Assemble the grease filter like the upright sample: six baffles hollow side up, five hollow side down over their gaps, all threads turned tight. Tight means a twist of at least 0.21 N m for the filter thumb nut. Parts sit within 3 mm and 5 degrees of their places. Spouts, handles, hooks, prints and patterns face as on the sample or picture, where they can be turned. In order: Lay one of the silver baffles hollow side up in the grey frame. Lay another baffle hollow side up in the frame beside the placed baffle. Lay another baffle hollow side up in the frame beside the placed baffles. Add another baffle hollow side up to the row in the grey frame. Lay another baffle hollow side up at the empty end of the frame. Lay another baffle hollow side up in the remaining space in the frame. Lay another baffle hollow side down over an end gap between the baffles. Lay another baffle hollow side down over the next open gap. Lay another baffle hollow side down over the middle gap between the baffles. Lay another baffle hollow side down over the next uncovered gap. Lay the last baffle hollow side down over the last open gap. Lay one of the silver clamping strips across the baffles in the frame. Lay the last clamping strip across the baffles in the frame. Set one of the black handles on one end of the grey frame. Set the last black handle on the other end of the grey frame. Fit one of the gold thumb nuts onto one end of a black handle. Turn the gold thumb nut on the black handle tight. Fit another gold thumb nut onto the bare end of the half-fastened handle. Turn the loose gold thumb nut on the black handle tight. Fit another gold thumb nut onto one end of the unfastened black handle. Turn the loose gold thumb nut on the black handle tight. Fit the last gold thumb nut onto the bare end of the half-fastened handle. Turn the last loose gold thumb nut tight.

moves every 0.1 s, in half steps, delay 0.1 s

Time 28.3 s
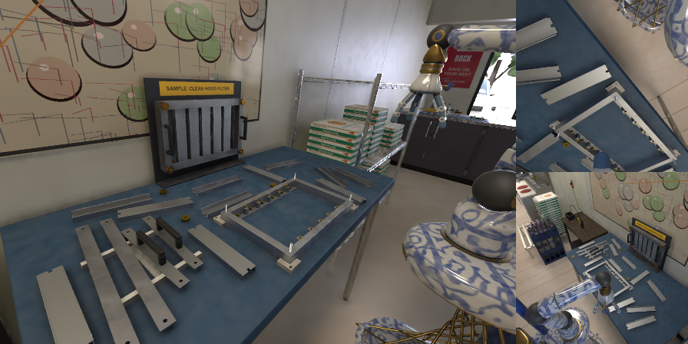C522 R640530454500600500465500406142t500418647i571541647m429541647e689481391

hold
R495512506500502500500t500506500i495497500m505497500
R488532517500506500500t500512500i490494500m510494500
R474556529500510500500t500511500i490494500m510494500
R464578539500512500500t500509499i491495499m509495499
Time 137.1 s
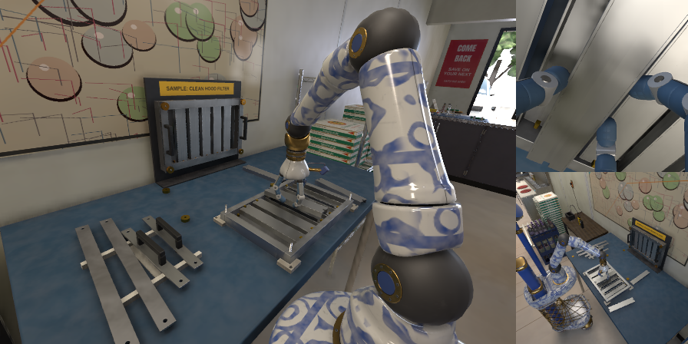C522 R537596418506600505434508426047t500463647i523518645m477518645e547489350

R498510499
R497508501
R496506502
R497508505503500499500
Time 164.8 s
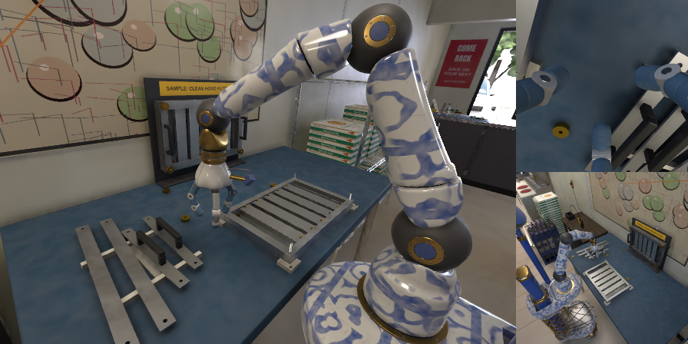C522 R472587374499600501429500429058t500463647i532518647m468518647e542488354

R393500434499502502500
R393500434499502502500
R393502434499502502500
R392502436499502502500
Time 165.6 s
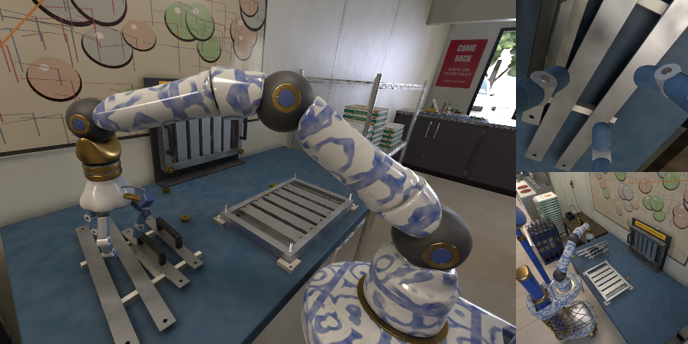C522 R425590346500600500427500432058t500463647i532518647m468518647e507517345

R453554473
R477552491
R493532500
R499512502499502502500
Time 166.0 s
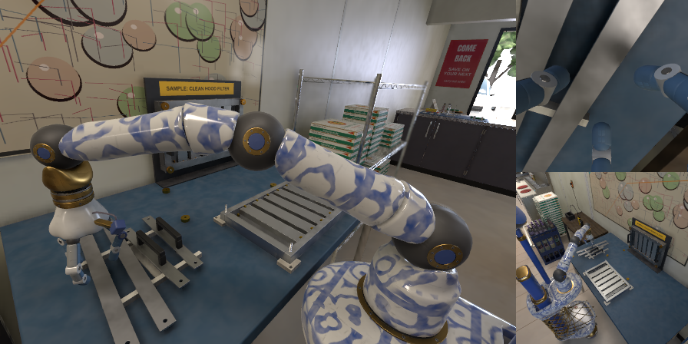C522 R420599343500600499427499432058t500463647i532518647m468518647e501528342

hold
hold
hold
hold
R496512507
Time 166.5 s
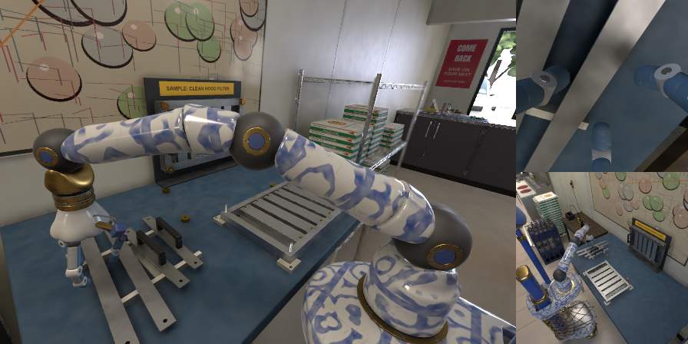C522 R420599343499600499426499432058t500463647i532518647m468518647e501527342

R492524509
R493528507
R498526503502498501500t500503500i497498500m503499500
R499516502t500508500i492496500m508496500
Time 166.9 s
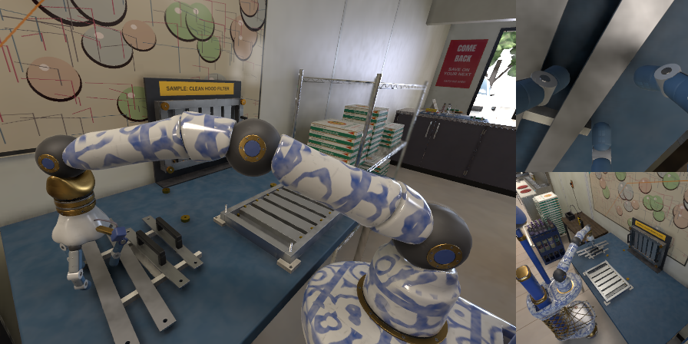C522 R419604345499600499427499432058t500463647i532518647m468518647e500531343

R500508500500500500500t500512500i489494500m511494500
Rt500512500i489494500m511494500
Rt500501499i498499499m502499499
Rt500502498i497497497m503497497
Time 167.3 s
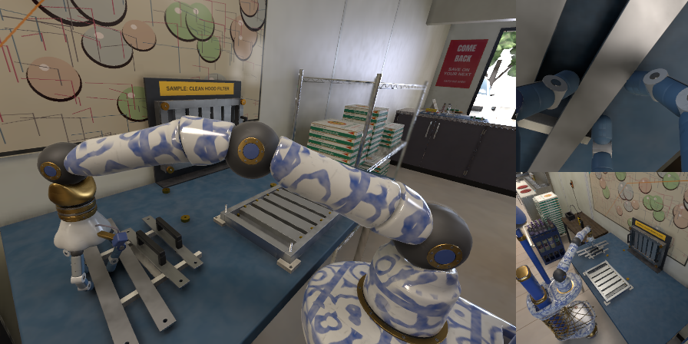C522 R419605345499600499427499432038t500472647i523515647m477514647e500531343

Rt500505497i495494496m505495496
Ri495495497m504495497
Rt500509497i495494498m505495498
Rm503495499
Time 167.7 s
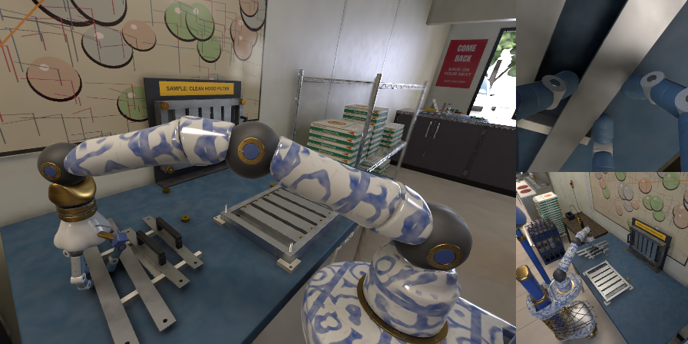C522 R419605345499600499427499432036t500471646i520513645m479513645e500531343

Ri497495499
Rt500508498m502495499
R500496500
R500486500i498494499m502494499
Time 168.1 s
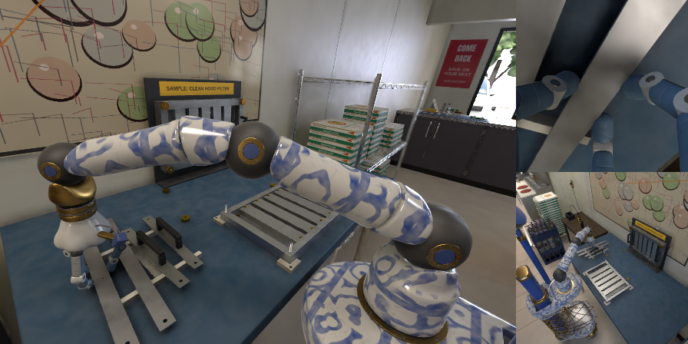C522 R419605345499600499427499432035t500471646i520513645m480513645e500531343

R500474500
R502470501
R502472501
R500482500
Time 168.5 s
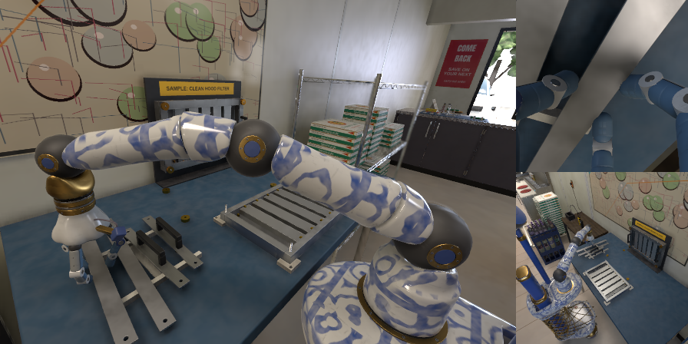C522 R419601345499600499427499432035t500471647i520512646m479512645e500530342

R500492500
Rt500509497i499494498m501494499
hold
hold
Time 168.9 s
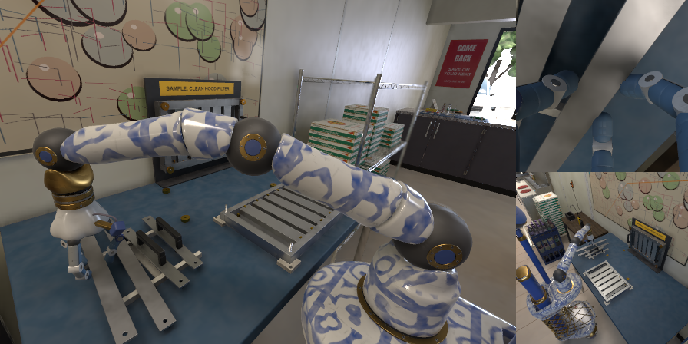C522 R419599345499600499427499432035t500471647i520512646m479512646e500530342

hold
R508472502500502500500
R520448505500504500500
R552442518500514500500
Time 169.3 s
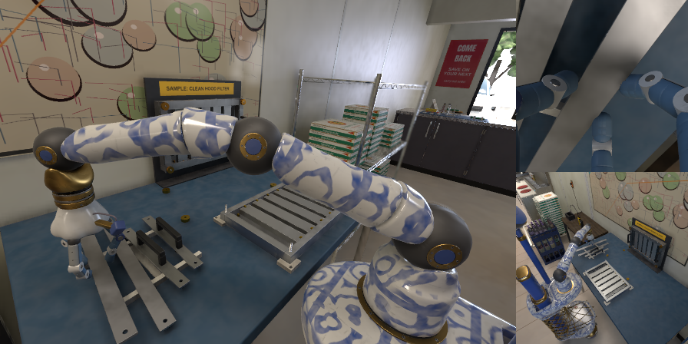C522 R420596345499600499426499432035t500471647i520512645m479512646e502525343

R583454533501524498500
R606472545501532498500
R616488548499536497500
R616496548499536497500t500508497i494496497m506497497
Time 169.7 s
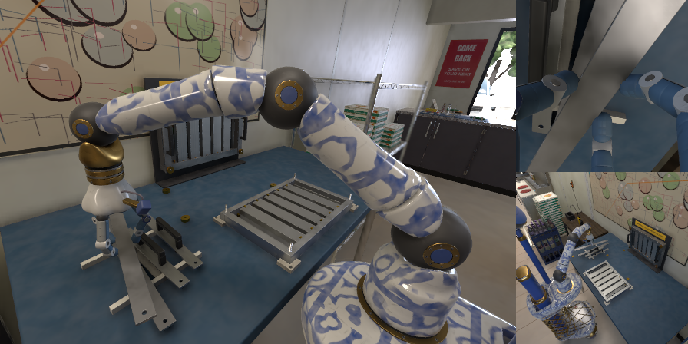C522 R439588352499600500415499447035t500471647i520512645m479512646e520503348

R615498550499534497500
R617498551499536497500
R615498550499536497500i497495498m503495498
R616498548499536497500
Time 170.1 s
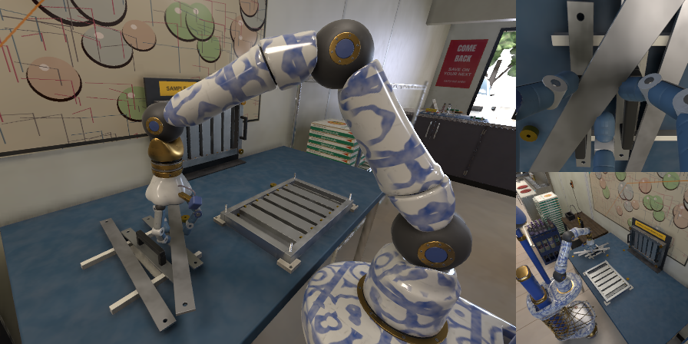C522 R464588363499600500404499472033t500471646i518513644m482513645e538489348

R614498547499536497500
R613496549501534498500i498495499m501494499
R615496550501534498500
R615498550499536497500
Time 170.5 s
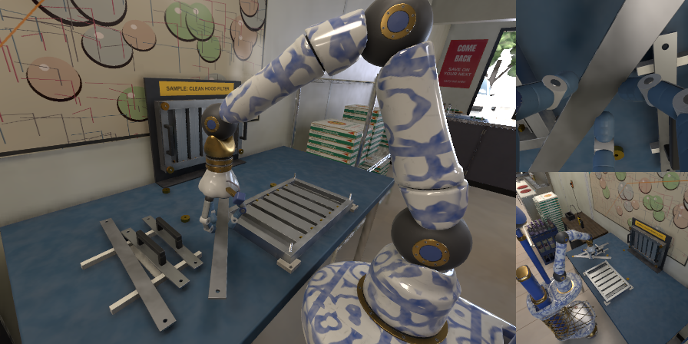C522 R489588373499600500400499497033t500471646i518513644m481513645e554481345

R615498550499536497500
R615498550500536496500
R617498551500536496500i499494499
R614498551499536497500
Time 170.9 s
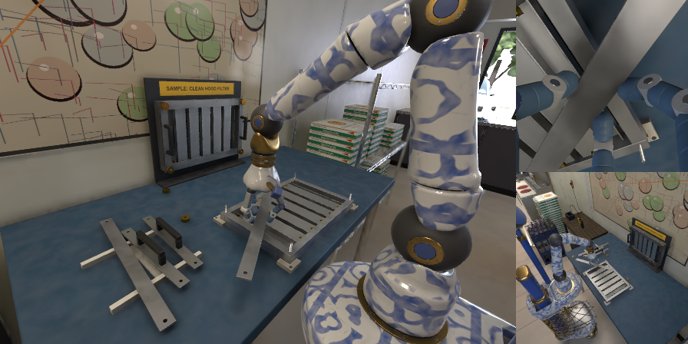C522 R517588384500600500404500528033t500471646i518512645m481512645e566478341

R614498551501534498500
R614498551501534498500
R612498550500536496500
R612498550500536496500t500509497i500495499m500494499
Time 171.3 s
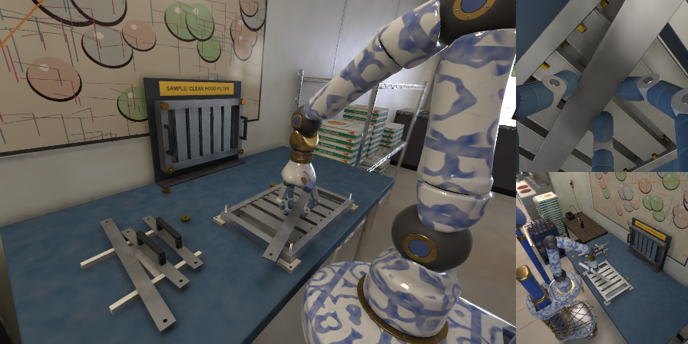C522 R541588394500600500414500552033t500470646i518512645m481512645e574477338

R605500546501532498500
R578514534501522498500
R543528522500512496500i496496498m504497498
R517522510500506496500
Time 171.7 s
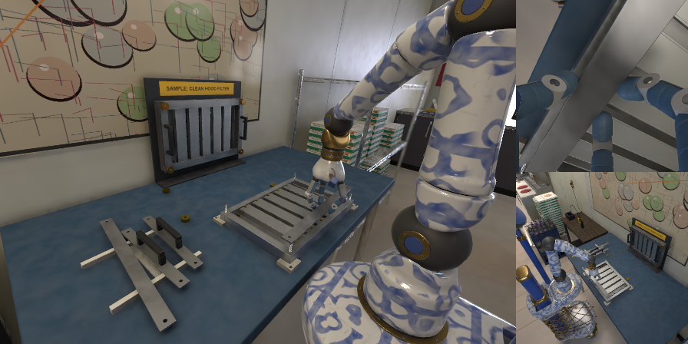C522 R557590400500600499424501565033t500470646i518512645m481512645e574477341

hold
hold
R499498502
hold
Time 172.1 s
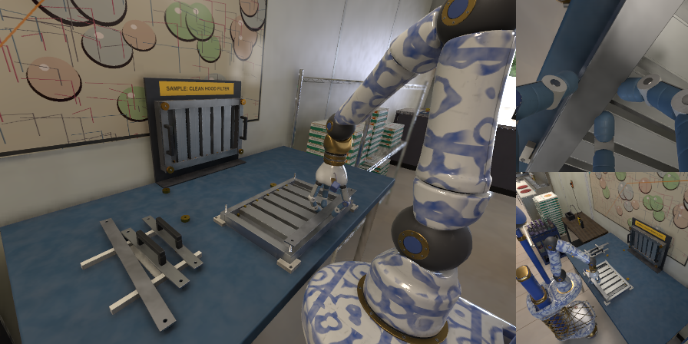C522 R558592401502600500425501567032t500471646i518513645m482513645e574477342

hold
R502500501t500508498m502495499
R502504501498502499500
R502506501498504499500
R501506503
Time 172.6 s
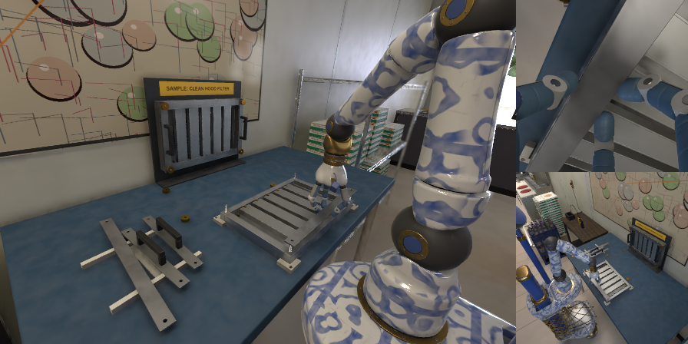C522 R559593401502600499426502567032t500471647i517513645m482513645e573478343

R502504501
R500504500i498495498m502495498
R500508500
R500510500
